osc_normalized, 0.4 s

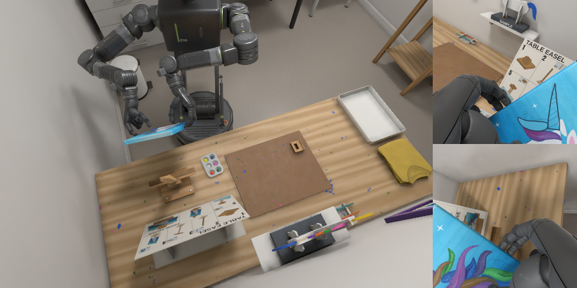R 578 -196 272, 64 70 -31, 45 -67 -58, 50, tips 15 14 125, 24 79 126, 6 80 125, -10 40 66, -21 39 60. L 574 -39 326, 68 -34 -65, -40 -92 6, 50, tips 15 -15 124, 24 -79 125, 7 -80 125, -10 -40 66, -21 -40 59. Base. Camera 1066 105 1145, -43 0 -90, 2 100 -1

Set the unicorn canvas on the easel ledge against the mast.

[0.004, 0.002, -0.231, 0.000, 0.000, 0.000, 0.26, 0.000, 0.000, 0.000, -0.002, 0.007, -0.002, 0.000, 0.000, 0.000, 0.000, 0.000, 0.000, 0.000, 0.000, 0.000, 0.004, 0.000, -0.228, 0.000, 0.000, 0.000, 0.27, 0.000, 0.000, 0.000, 0.000, 0.000, 0.000, 0.000, 0.000, 0.000, 0.000, 0.000, 0.000, 0.000, 0.000, 0.000, 0.000, 0.000, 0.000]
